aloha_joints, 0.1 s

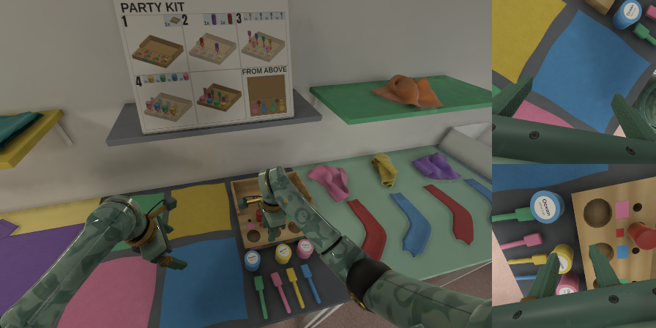R joints 27 10 -27 88 149 143 59, 424 -159 115, -12 3 -99, 99 6 -12, 42. L joints 26 28 -37 110 83 -111 12, 407 123 171, 11 -32 -94, -94 -35 1, 110. Torso joints 445. Base. Head -12 42. Camera 116 -17 709, 73 -16 -67, -21 -98 0
[0.453, 0.488, -0.645, 1.923, 1.446, -1.946, 0.218, 1.00, 0.478, 0.183, -0.469, 1.530, 2.607, 2.489, 1.029, 0.39, 0.445, 0.000, 0.000, 0.000, -0.211, 0.733]

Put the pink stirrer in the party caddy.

[0.453, 0.487, -0.645, 1.923, 1.445, -1.946, 0.218, 1.00, 0.460, 0.187, -0.457, 1.540, 2.608, 2.525, 0.850, 0.39, 0.445, 0.000, 0.000, 0.000, -0.211, 0.733]
